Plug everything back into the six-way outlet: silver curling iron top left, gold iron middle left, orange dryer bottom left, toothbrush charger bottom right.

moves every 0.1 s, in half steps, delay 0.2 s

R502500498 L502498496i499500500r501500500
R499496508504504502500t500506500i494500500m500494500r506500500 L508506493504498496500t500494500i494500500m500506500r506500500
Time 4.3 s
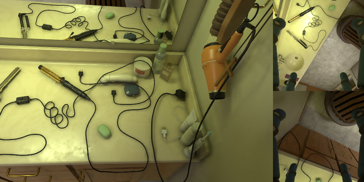C554 R545666237500600500403500524195t500390679i609500679m500609679r391500679e583623144 L435543351500600500597500476195t500610679i610500679m500390679r390500679e359487280

R492490525508510503500t500512500i489500500m500489500r511500500 L517520489507496487500t500488500i488500500m500512500r512500500
R487482543512518505500t500511500i489500500m500489500r511500500 L529536484510496479500t500489500i488500500m500512500r512500500
R483476560517524507500t500509500i489500500m500489500r511500500 L536548479514494471500t500491500i489500500m500511500r511500500
R479474568521528506500t500506500i489500500m500489500r511500500 L540554477515492467500t500494500i489500500m500511500r511500500
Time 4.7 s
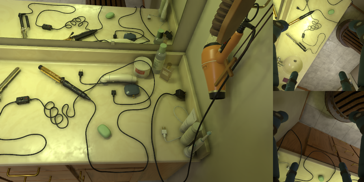C554 R544664242498600504404497529182t500399679i601500679m500601679r399500679e582623145 L438547350506600503597495478182t500601679i601500679m500399679r399500679e357489279

R479472570521528506500t500505500i489500500m500489500r511500500 L544554474515492467500t500495500i489500500m500511500r511500500
R484472572521528508500t500505500i489500500m500489500r511500500 L546552472517494467500t500495500i489500500m500511500r511500500
R488470573521530508500t500507500i489500500m500489500r511500500 L546552472517494467500t500493500i489500500m500511500r511500500
R488468573521530506500t500508500i489500500m500489500r511500500 L546552470517494467500t500492500i489500500m500511500r511500500
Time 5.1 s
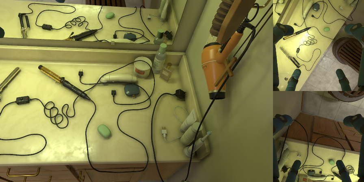C554 R539658257495598518413487547161t500407679i588500679m500588679r412500679e572628151 L447558346528595516595475481161t500593679i588500679m500412679r412500679e346503273

R488468573521530506500t500508500i489500500m500489500r511500500 L546552470519494466500t500491500i488500500m500511500r511500500
R490468575521530506500t500508500i489500500m500489500r511500500 L546550470519494466500t500491500i488500500m500511500r512500500
R494466577521530506500t500509500i489500500m500489500r511500500 L546550468519496466500t500491500i488500500m500512500r512500500
R496462581520530504500t500509500i488500500m500488500r512500500 L546550466519498466500t500491500i488500500m500512500r512500500
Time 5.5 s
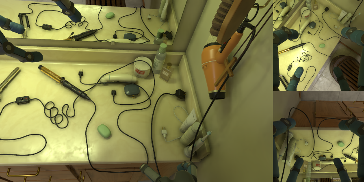C554 R536652275495594533427474563139t500417679i575500679m500575679r425500679e561631159 L458570341548582530587456481138t500583679i574500679m500425679r425500679e337523265

R498460582522530504500t500509500i488500500m500488500r512500500 L546548466521496466500t500491500i488500500m500512500r512500500
R501456584522530504500t500509500i488500500m500488500r512500500 L544548467522496468500t500491500i488500500m500512500r512500500
R507454586522528502500t500511500i487500500m500487500r513500500 L544546467522498468500t500489500i488500500m500512500r512500500
R513452585522526500500t500512500i487500500m500487500r513500500 L545544464520500468500t500488500i487500500m500513500r513500500
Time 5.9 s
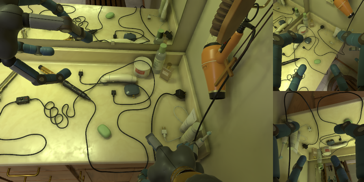C554 R535645291499589545442463572117t500426679i563500679m500563679r437500679e548633169 L466579336563565541577441476116t500573679i562500679m500437679r438500679e334548254

R517452583522524498500t500512500i487500500m500487500r513500500 L545544464520500468500t500488500i487500500m500513500r513500500
R517458569518520499500t500513500i487500500m500487500r513500500e444490549 L543542465522500468500t500487500i487500500m500513500r513500500
R516468551514514499500t500513500i487500500m500487500r513500500 L543540465522502468500t500487500i487500500m500513500r513500500
R510478529510508497500t500513499i492500499m500492499r508500499 L541538463522502470500t500487500i489500500m500512500r512500500
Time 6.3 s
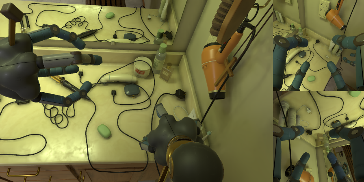C554 R538633313509581558459450576085t500442679i547500679m500547679r453500679e535632182 L478589329577538551559427465084t500557679i546500679m500454679r454500679e338578237

Rt500513499i493500499m500493499r507500499 L539536463520504470500t500487500i494500500m500506500r506500500
Rt500513500 L536530467516504475500t500487499i496500499m500505499r504500499
Rt500502499i495500498m500495498r505500498 L526524476513504481500t500497499i494500498m500506498r506500498
Rt500508496i482500493m500482493r518500493 L515516485507502489500t500491496i483500493m500518493r517500493
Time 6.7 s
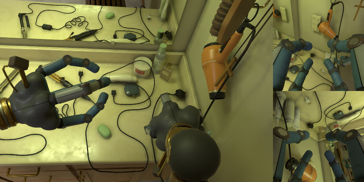C554 R540629319513578561462447576058t500459679i536500679m500536679r464500679e529630187 L486596322584511553541423452056t500541679i534500679m500465679r466500679e345596221

Rt500503500i499500500m500499500r501500500 L506506494t500496500i499500500m500501500r501500500
Rt500508498i493500497m500493497r507500497 Lt500492498i493500497m500507497r507500497
Rt500514495i486500493m500486493r514500493 Lt500486495i485500492m500515492r515500492
R502498498t500500502i506500503m500506503r494500503 Lt500500501i506500502m500494502r494500502
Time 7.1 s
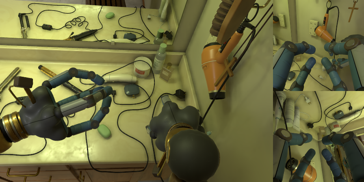C554 R540630319513578562462447575041t500466677i527500676m500527676r473500676e529630187 L489599320585503553535422448038t500532677i525500676m500475676r475500676e346597219

Rt500501500i499500500m500499500r501500500
Rt500492504i514500506m500514506r486500506 L504498496
R504498496i508500503m500508503r492500503 L506496496
Rt500496502 Lt500501501
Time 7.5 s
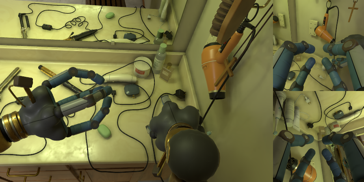C554 R540630319513578562462447575035t500471677i526500676m500526676r474500676e529630187 L489599320585503553535422448039t500530678i528500677m500472677r472500677e346597220

L502498496
hold
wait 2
B503506500
B508515499
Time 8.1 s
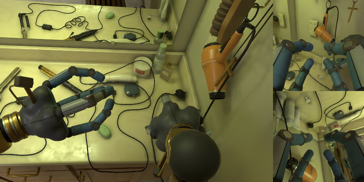C554 R540629319513578562462447575047t500466679i533500679m500533679r467500679e529630187 L490598319585503553535422448044t500532679i532500678m500468678r468500678e347597219

B514526497
L494502504500500498500 B519536497
B523544496
L492500501 B526550496
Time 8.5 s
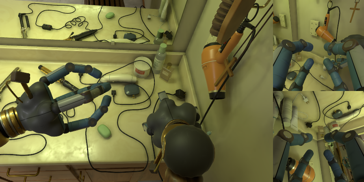C554 R537629322513577562462446575047t500466679i533500679m500533679r467500679e524630191 L486598323585503553536423448044t500532679i532500678m500468678r468500678e342597224

B528553495
B528554495
B527552496
B525549496
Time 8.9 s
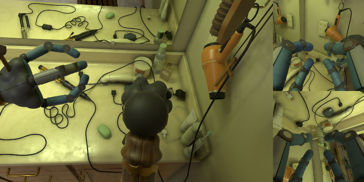C554 R520630339514578561463447576047t500466679i533500679m500533679r467500679e507630207 L469599340586503552534422447044t500532679i532500678m500468678r468500678e325597242

B523543496
B519536497
B514527498
B508517498
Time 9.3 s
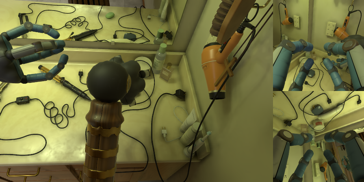C554 R504630354515578561464447577047t500466679i533500679m500533679r467500679e489630222 L453598356586503550533422447044t500532679i532500678m500468678r468500678e308598260

hold
hold
hold
hold
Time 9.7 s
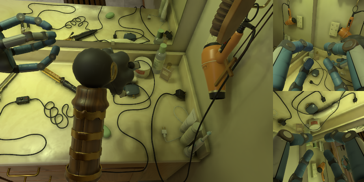C554 R498630360516578561465447577047t500466679i533500679m500533679r467500679e483630228 L447599362587503550533422447044t500532679i532500678m500468678r468500678e302598267

L496502504500500500500
hold
hold
hold
